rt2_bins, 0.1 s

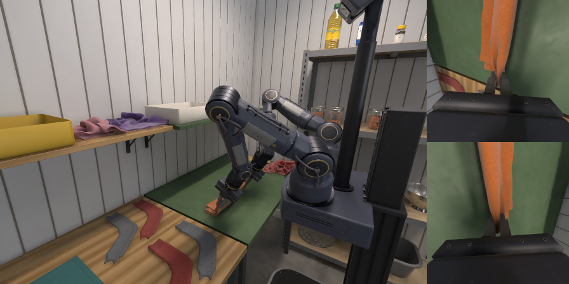R 410 -32 67, 46 0 -89, 89 1 46, 8. L 409 215 66, 46 0 -89, -89 0 -46, 9. Base. Camera -39 904 585, 56 -79 -27, -82 -58 1

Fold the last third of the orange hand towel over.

0 122 128 121 127 128 128 245 122 128 121 128 129 128 243 128 128 128
